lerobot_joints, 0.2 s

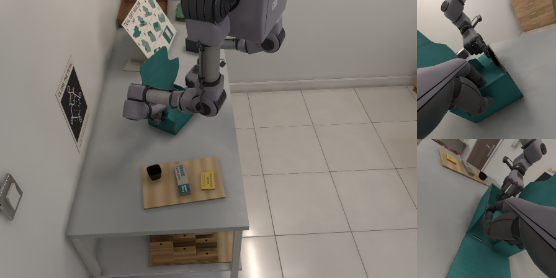R joints -14 4 92 55 -76 -94, 275 -146 46, 3 21 -98, 14 97 21, 0, tips 32 78 94, 27 111 121, 5 40 64, -11 38 59, -27 37 54. L joints -3 -6 84 43 -86 -99, 324 76 59, -1 -21 -98, 6 98 -21, 3, tips 14 -38 123, 21 -55 126, 5 -56 125, -12 -43 55, -28 -40 51. Torso joints 774. Base. Camera -337 1004 1110, 30 -62 -72, -91 -42 -2
{"right_j1.pos": -14.4, "right_j2.pos": 4.4, "right_j3.pos": 92.2, "right_j4.pos": 54.8, "right_j5.pos": -75.9, "right_j6.pos": -93.9, "right_grip.pos": 0, "right_thumb_x.pos": 32.4, "right_thumb_y.pos": 78.1, "right_thumb_z.pos": 94.3, "right_index_x.pos": 26.5, "right_index_y.pos": 110.9, "right_index_z.pos": 120.6, "right_middle_x.pos": 5.0, "right_middle_y.pos": 40.5, "right_middle_z.pos": 63.9, "right_ring_x.pos": -11.2, "right_ring_y.pos": 37.5, "right_ring_z.pos": 58.7, "right_little_x.pos": -26.9, "right_little_y.pos": 36.5, "right_little_z.pos": 54.4, "left_j1.pos": -3.0, "left_j2.pos": -6.3, "left_j3.pos": 83.7, "left_j4.pos": 43.1, "left_j5.pos": -85.7, "left_j6.pos": -98.9, "left_grip.pos": 3, "left_thumb_x.pos": 14.1, "left_thumb_y.pos": -37.7, "left_thumb_z.pos": 122.8, "left_index_x.pos": 21.1, "left_index_y.pos": -55.0, "left_index_z.pos": 126.0, "left_middle_x.pos": 5.0, "left_middle_y.pos": -55.7, "left_middle_z.pos": 125.2, "left_ring_x.pos": -11.8, "left_ring_y.pos": -42.6, "left_ring_z.pos": 55.3, "left_little_x.pos": -27.8, "left_little_y.pos": -40.4, "left_little_z.pos": 51.2, "t1.pos": 774.4, "forward.pos": 0.0, "left.pos": 0.0, "turn_left.pos": 0.0}

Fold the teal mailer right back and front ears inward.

{"right_j1.pos": -15.2, "right_j2.pos": 7.8, "right_j3.pos": 92.7, "right_j4.pos": 58.4, "right_j5.pos": -69.8, "right_j6.pos": -89.0, "right_grip.pos": 0, "right_thumb_x.pos": 33.3, "right_thumb_y.pos": 77.4, "right_thumb_z.pos": 94.9, "right_index_x.pos": 26.6, "right_index_y.pos": 110.0, "right_index_z.pos": 121.6, "right_middle_x.pos": 5.0, "right_middle_y.pos": 40.5, "right_middle_z.pos": 63.8, "right_ring_x.pos": -11.0, "right_ring_y.pos": 37.5, "right_ring_z.pos": 58.9, "right_little_x.pos": -26.7, "right_little_y.pos": 36.6, "right_little_z.pos": 54.3, "left_j1.pos": -3.0, "left_j2.pos": -6.3, "left_j3.pos": 82.6, "left_j4.pos": 43.0, "left_j5.pos": -85.0, "left_j6.pos": -99.3, "left_grip.pos": 0, "left_thumb_x.pos": 20.9, "left_thumb_y.pos": -74.5, "left_thumb_z.pos": 102.4, "left_index_x.pos": 19.0, "left_index_y.pos": -31.8, "left_index_z.pos": 115.0, "left_middle_x.pos": 5.0, "left_middle_y.pos": -34.5, "left_middle_z.pos": 113.0, "left_ring_x.pos": -11.6, "left_ring_y.pos": -42.2, "left_ring_z.pos": 55.7, "left_little_x.pos": -27.4, "left_little_y.pos": -39.7, "left_little_z.pos": 50.7, "t1.pos": 773.8, "forward.pos": 0.0, "left.pos": 0.0, "turn_left.pos": 0.0}
